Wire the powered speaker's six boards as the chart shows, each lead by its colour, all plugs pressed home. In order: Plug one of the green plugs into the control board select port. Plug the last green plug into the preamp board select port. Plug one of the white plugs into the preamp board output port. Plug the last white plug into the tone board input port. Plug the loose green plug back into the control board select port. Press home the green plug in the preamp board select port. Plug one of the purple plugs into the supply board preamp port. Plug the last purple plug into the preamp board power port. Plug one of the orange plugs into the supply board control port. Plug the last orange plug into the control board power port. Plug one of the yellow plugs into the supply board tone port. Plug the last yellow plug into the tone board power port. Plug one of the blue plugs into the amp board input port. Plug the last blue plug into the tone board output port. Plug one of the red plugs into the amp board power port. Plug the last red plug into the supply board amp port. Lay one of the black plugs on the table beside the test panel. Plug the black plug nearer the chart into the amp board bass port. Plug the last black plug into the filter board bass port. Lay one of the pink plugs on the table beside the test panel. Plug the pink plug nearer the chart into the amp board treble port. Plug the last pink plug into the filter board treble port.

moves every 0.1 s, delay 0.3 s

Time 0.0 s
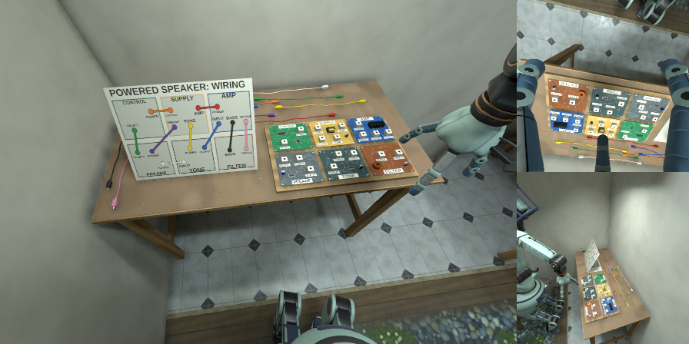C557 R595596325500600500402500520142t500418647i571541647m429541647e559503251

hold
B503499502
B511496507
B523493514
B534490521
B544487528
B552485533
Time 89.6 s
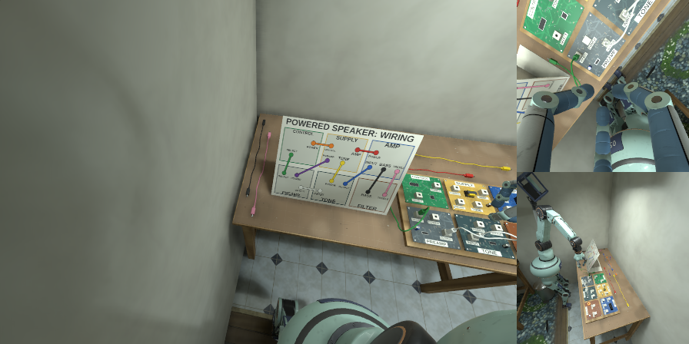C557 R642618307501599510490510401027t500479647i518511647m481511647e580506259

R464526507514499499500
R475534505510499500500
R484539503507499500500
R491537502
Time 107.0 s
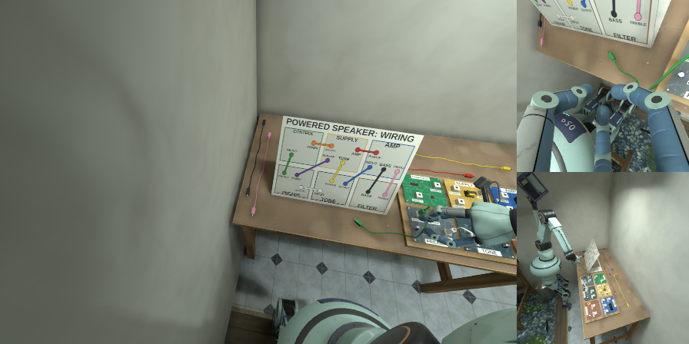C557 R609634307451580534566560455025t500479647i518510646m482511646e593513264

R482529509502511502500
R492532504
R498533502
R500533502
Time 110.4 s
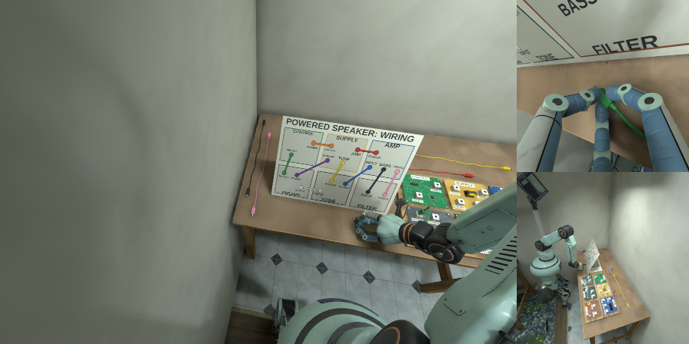C557 R589680321457577548551564443009t500490646i512505646m488506646e610545291

hold
R500500500500499500500t500506498i489496495m511497495
R501497500t500510494i483493490m517493490
R502493501501498499500t500512493i480491488m520492488
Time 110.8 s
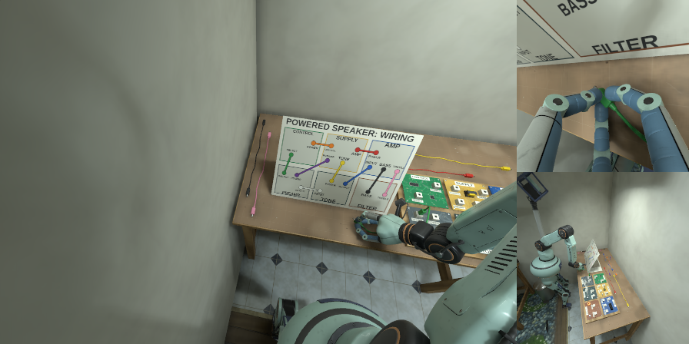C557 R589680321457577548551564443008t500490646i512505646m487505646e610545291

R506485501503495496500
R510477501506491492500t500507497i479492487m520492488
R516469502510484488500t500506497
R520465503513479484500m521492487
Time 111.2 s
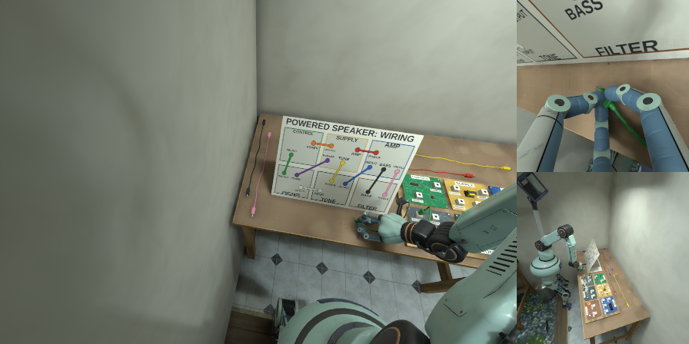C557 R591676322457577548555564447004t500495643i512504646m488505646e609541289

R525465505516475480500m521493487
R527467506517472478500t500505497i478493487
R528472507516471477500
R527477509516472476500
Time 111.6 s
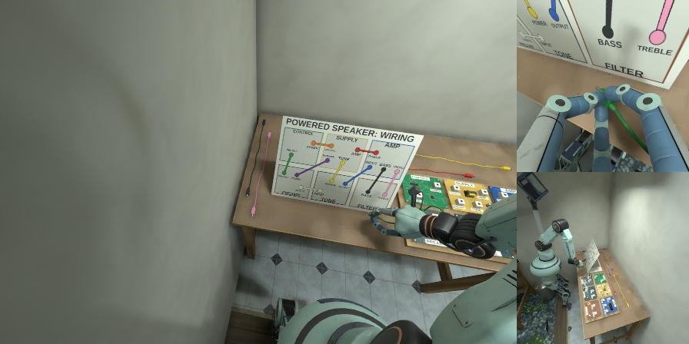C557 R599662323461577550581555479004t500495643i511504646m488505646e604529281

R526482510516472476500
R526486510515471476500t500505498i478494487m522494487
R526488511514471475500
R526488512514472475500t500504498
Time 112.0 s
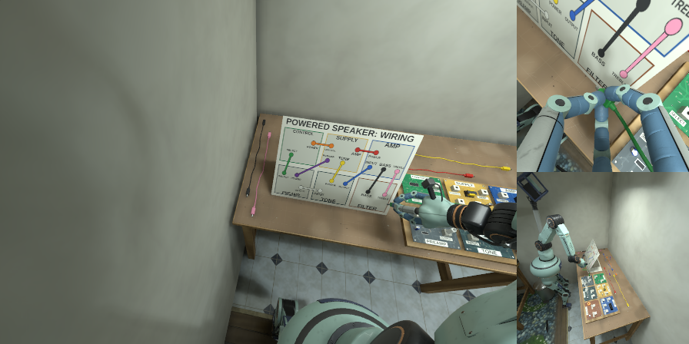C557 R612651327467578553594521528004t500495643i511504646m488505646e601523275

R525488512513472475500i478494487m522495488
R525489511513472474500i478495487
R526490511513471473500
R527492512512471473500t500508495i481491488m519491489
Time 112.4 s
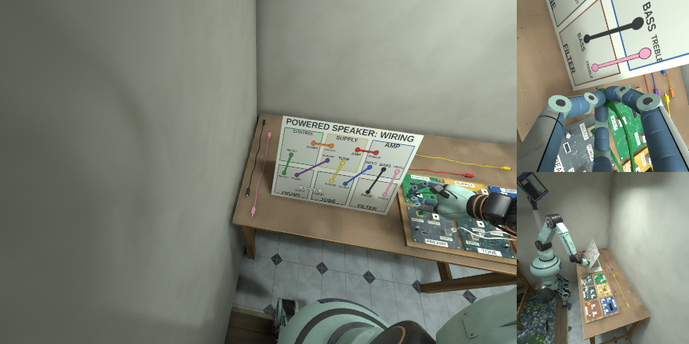C557 R623646332472578556572479566004t500495644i511505646m488505646e602523273

R529497514511472474500
R531504515510474475500
R529513513508478478500
R525521511507482481500
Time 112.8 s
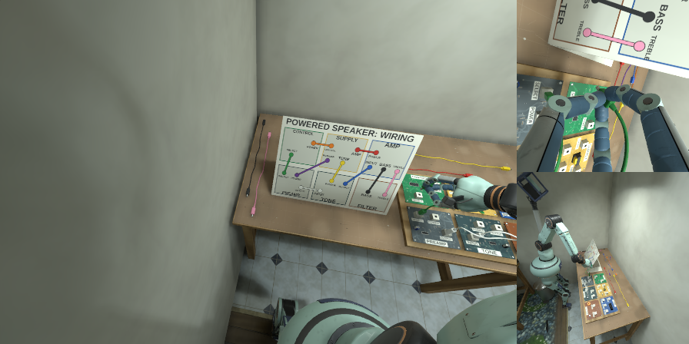C557 R635642337478577559523445580003t500496643i511504646m488504646e604525274

R518527508505487487500
R511531504503492492500
R505530502501497496500
R501525500
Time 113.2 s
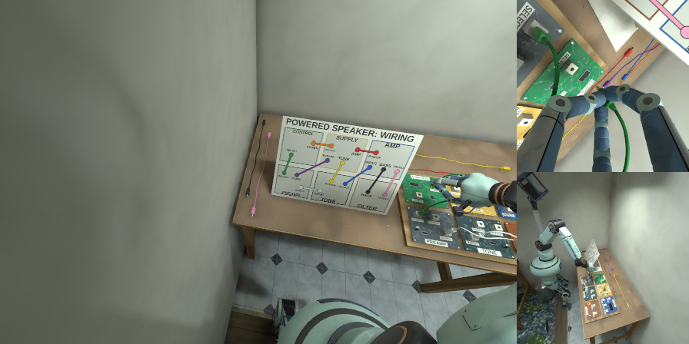C557 R646651342481577561484436575003t500496643i512504646m488504646e612534277

R499517500
R500511500
R500506500
hold
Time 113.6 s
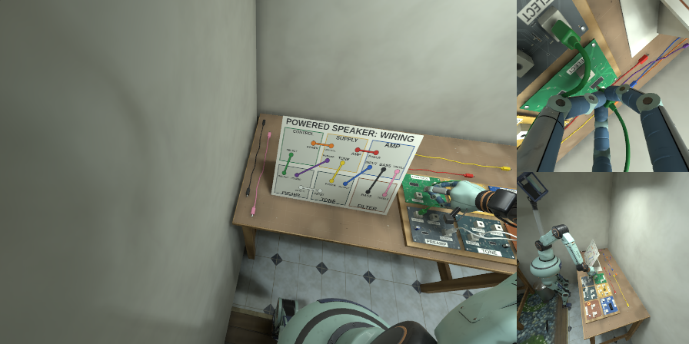C557 R647662343482577562479436574003t500496643i512504646m488504646e616541280

hold
R500503500498500499500
R500506500495501499500
R500507501
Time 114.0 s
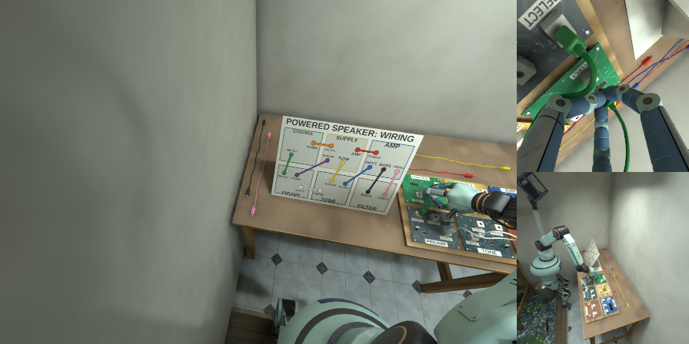C557 R647663343482577562480436574003t500496643i512504646m488504646e617542281

R500506501
R500506500
R500505501
R500505501
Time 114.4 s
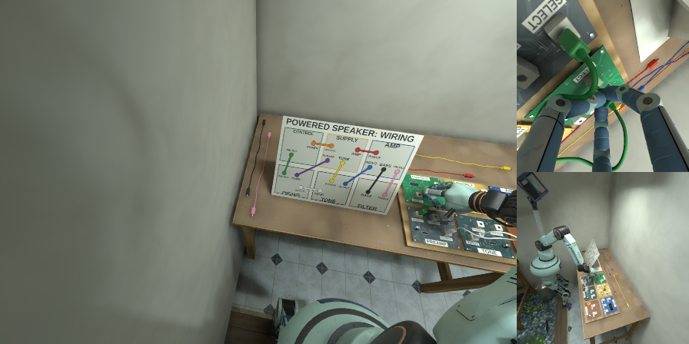C557 R647666343483580558480439577003t500496643i512504646m488504646e617543282

R500504500
R500503500
hold
hold
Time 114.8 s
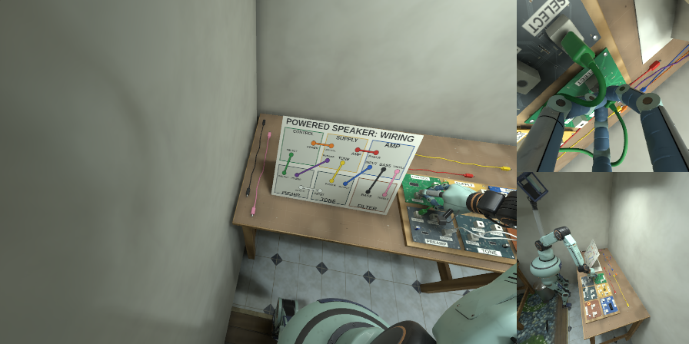C557 R648667343483580558480439577002t500497642i512504646m488504646e618544283

hold
Rt500512493i474488482m525488483
R499503500t500513492i473487481m526488481
R499504500
R500506501i473487480m526487481
R500507501
R499508501
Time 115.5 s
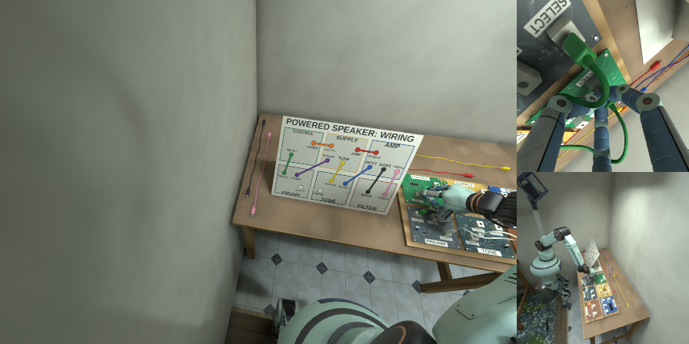C557 R647668343484579558480439577001t500498642i511504646m489504645e618545283

R499508501
R499507501
hold
hold
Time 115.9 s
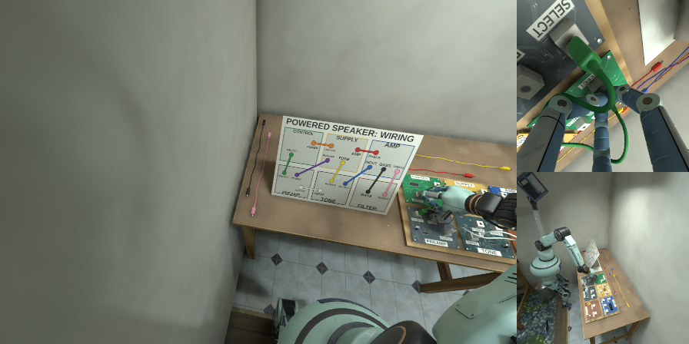C557 R648669343484579559480439577001t500499642i511504646m489504645e618546283

R500506501
R500507501
hold
R500507502
hold
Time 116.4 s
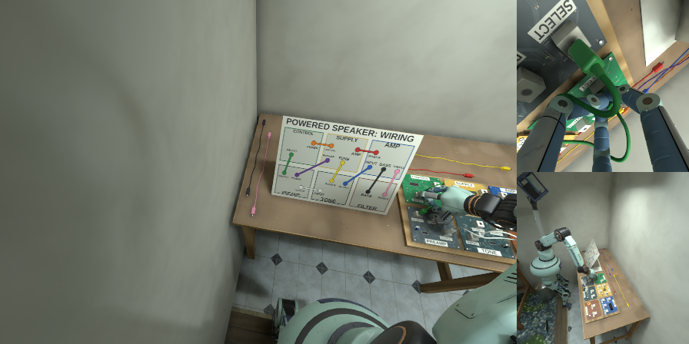C557 R648670343484579559480439577000t500500641i511504646m489504645e619546283

hold
R499504502t500509494i473487481
R499502502t500502498i480491487m519492488
R499500501499500500500t500489503i495500496m505500496
R500498500t500480506i506506501m494506501
R501494496t500479506i507508501m493508501
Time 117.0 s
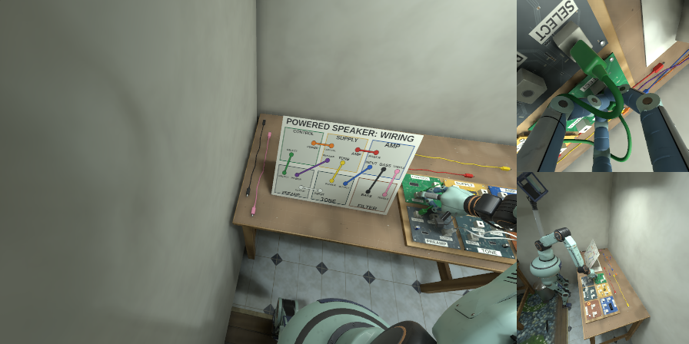C557 R648670342484579559480439577000t500500641i511504646m489504645e619546283

R502486491t500487504i507508502m493508502
R503477485499500500500t500496501i504504501m496504501
R505468482498500500500t500499500i501501500m499501500
R507458482496500499500
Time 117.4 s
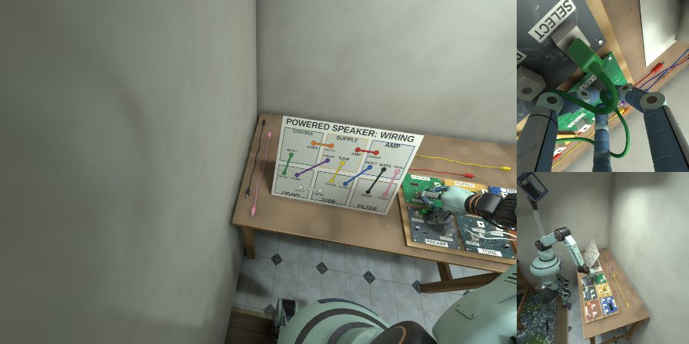C557 R648668341484580558480440577022t500480646i516509646m483509646e617543281

R506452484495500499500m501499500
R505446486494500499500
R501446487494499499500
R496451484t500501500
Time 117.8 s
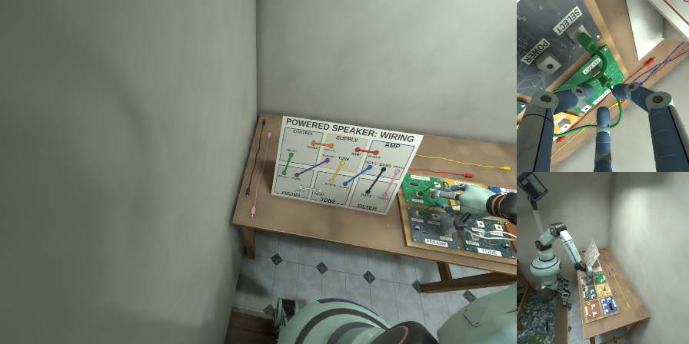C557 R650652334485582555479443579028t500478647i519511646m481511646e611530274

R491461480501499500500
R488478477506499501500
R487497475508499503500
R488518478508499503500
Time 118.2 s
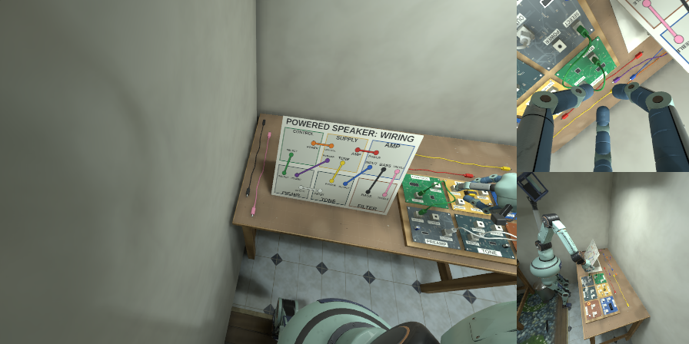C557 R650630327486585550478448582027t500479647i519511646m482511646e600517265

R490534483507500502500
R494544490504500501500
R498547495
R500542498501500500500
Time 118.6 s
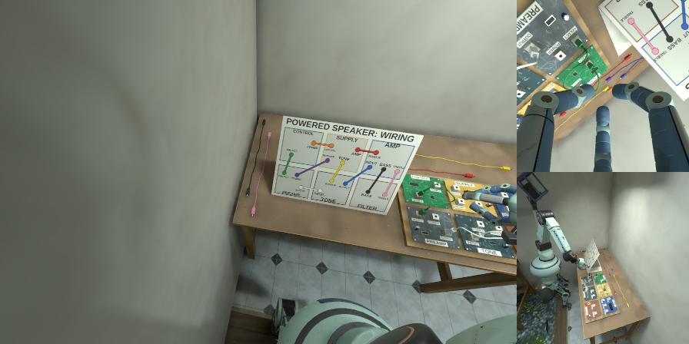C557 R644632317483579560479438576026t500479647i519511646m482511646e603518261

R501531500
R500521500500500500500
R499513500
R499506500
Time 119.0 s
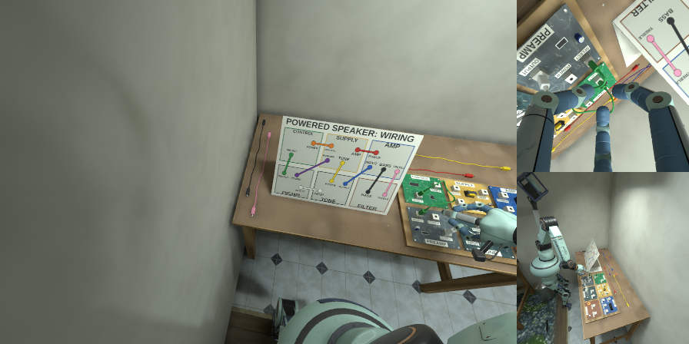C557 R643650315482576562479435573026t500479647i519511646m482511646e614528264

hold
hold
R499508506
R497516511
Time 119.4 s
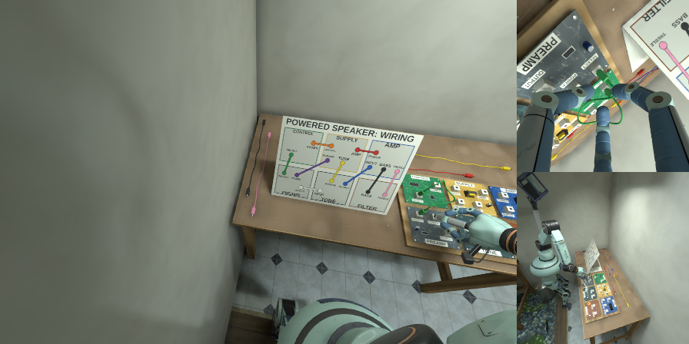C557 R643655315482576562479435573026t500479647i519511646m482511646e616530265

R495519514
R495518515
R495516513
R496512510
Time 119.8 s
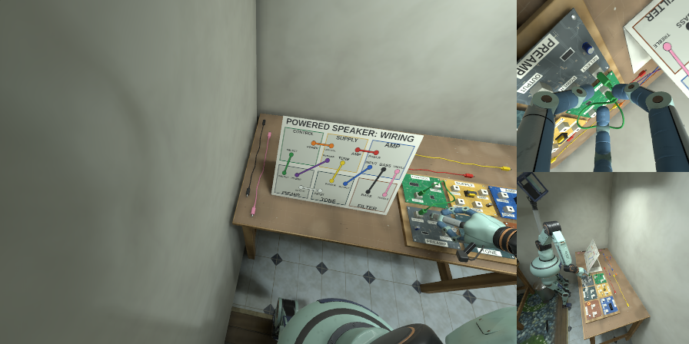C557 R642660319482576562479436574026t500479647i519511646m482511646e618534269

R498508506
R499506504
R499504502
hold
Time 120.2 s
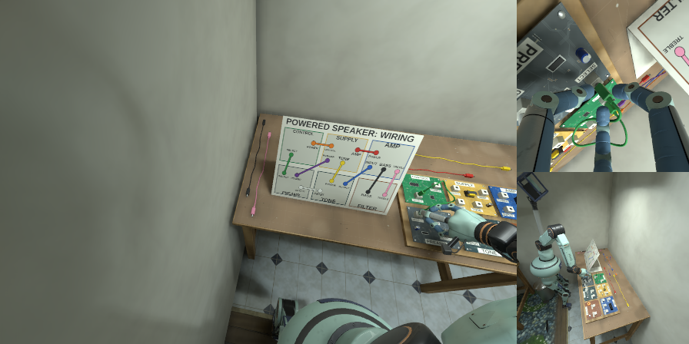C557 R640666324482577562479436574026t500479647i519511646m482511646e619538273

hold
Rt500505500i496497500m504498500
hold
Rt500505500m504498500
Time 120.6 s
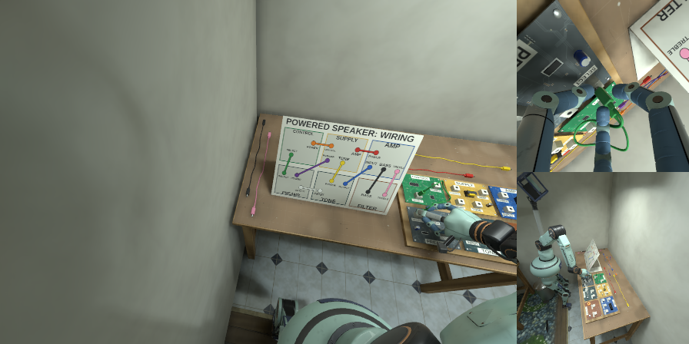C557 R640667324482576562479436574026t500479647i519511646m482511646e619539274

Rt500505500i496498500m504497500
Rt500505500i496498500m501500500
Rt500505500i496498500
Rt500505500i500500499
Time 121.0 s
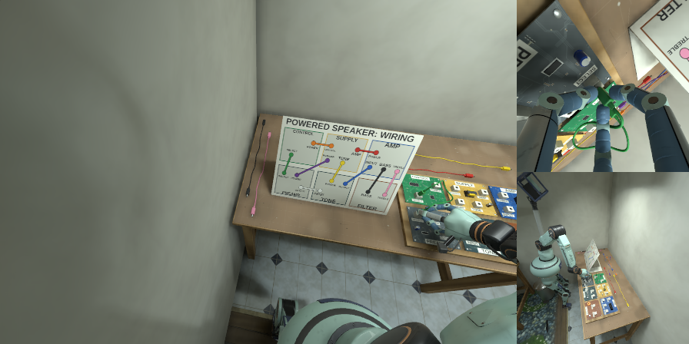C557 R640667324482576562479436574016t500485647i515508647m485509647e619539274

Rt500505500
Rt500501499i498499499m502499499
Rt500506497i490494496m509495496
hold
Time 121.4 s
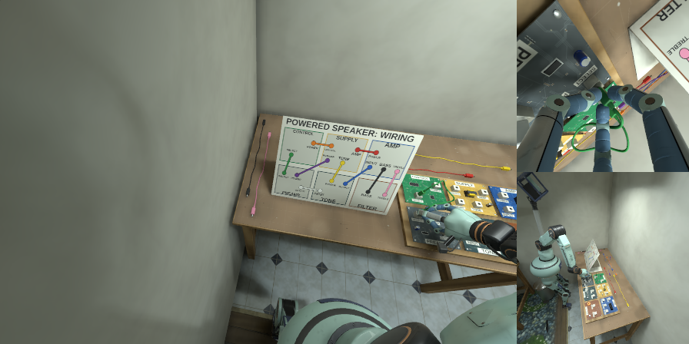C557 R640667324482576562479436574012t500491647i514508647m485509647e619539274

Rt500506497i490494496m509495496
Ri490495495m510496495
R500500500t500506496i489494494m511496494
Rt500506496i488494493m512495494
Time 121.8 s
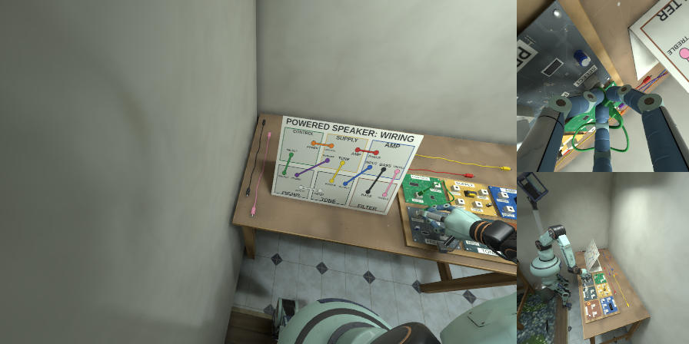C557 R640667324482576562479436574008t500493646i512506646m486506646e619539274

Rt500507496i487493492m513495493
Ri486493492m514495493
Rt500507496i485493491m515494492
Rt500508496i484493491m516494492
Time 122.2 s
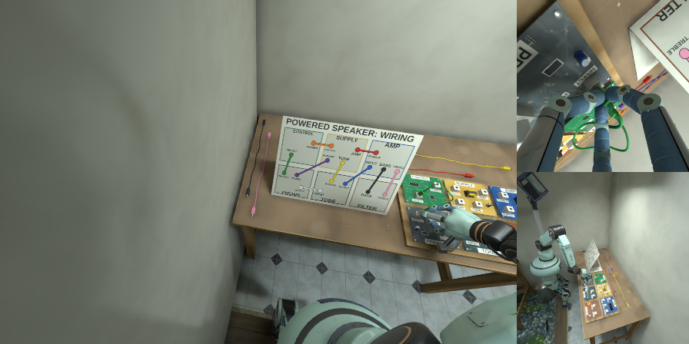C557 R640667324482577562479436574006t500494645i511505646m487505646e619539274

Rt500509495i483492490m517494491
R500501500t500510495i482492489m518493490
R501503500t500510494i481491488m519493489
R501505500t500510494i480491487m520492488
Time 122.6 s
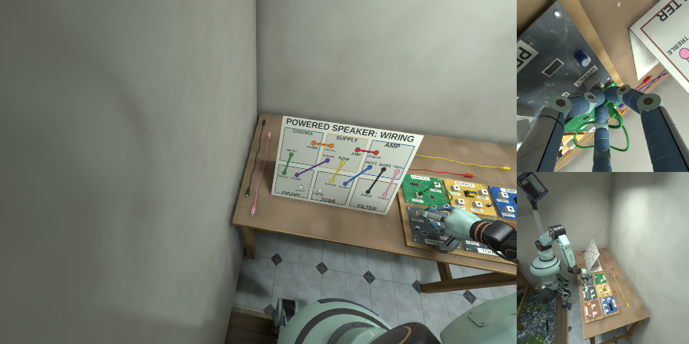C557 R640667324482577562479436574005t500494644i511505646m487505646e619539274

R500507501t500510494i479490486m521491487
R500507501t500510494i478490486m522490486
R500507501i478490485m523489485
R500507501499500500500i478490486
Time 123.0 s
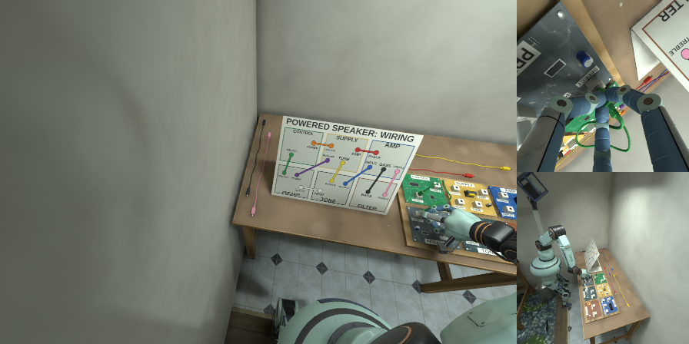C557 R640668324482576562479435573003t500496643i511505645m487506646e620540274

R500507502
Rt500507496
R500506502
hold
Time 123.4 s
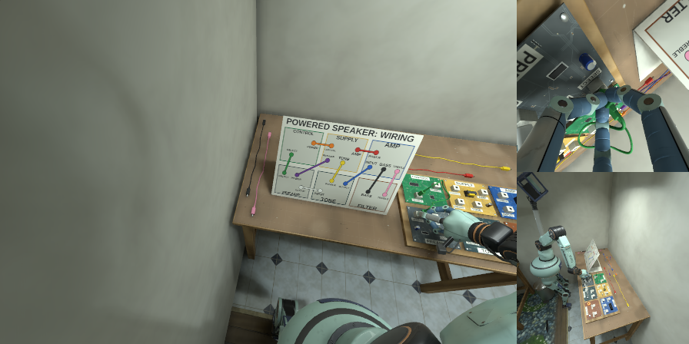C557 R640669324482577562479436574002t500498642i511505645m488506645e621541274

hold
R500503502t500503499i488495494m512494494
R500501502t500499500i499500500m501500500
R500499501t500498500i501501500m498501500
R500497499t500496500i503502500m497502500
R501492495t500487501i506505500m493505500
R503486490t500485502i508506500m493506500
